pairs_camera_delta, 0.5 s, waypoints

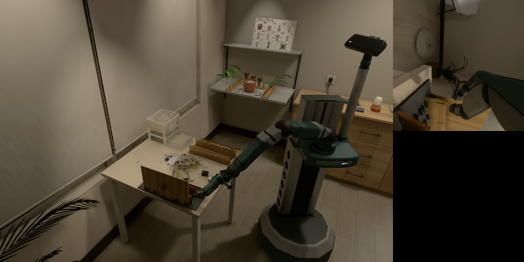R 2 346 1488, -78 34 53, -41 37 -84, 3, tips 15 34 124, 16 60 126, 6 44 74. Base. Camera 1151, 0 -86 -51

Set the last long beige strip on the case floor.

position x=-25 y=+37 z=+25 rotation rx=-0.1 ry=+0.1 rz=+0.9 grip=+1 thumb thumb_x=+0 thumb_y=-1 thumb_z=+0 index index_x=+0 index_y=+0 index_z=+0 middle middle_x=+0 middle_y=+0 middle_z=+0 | base forward=+0 left=+0 turn_left=+0.0
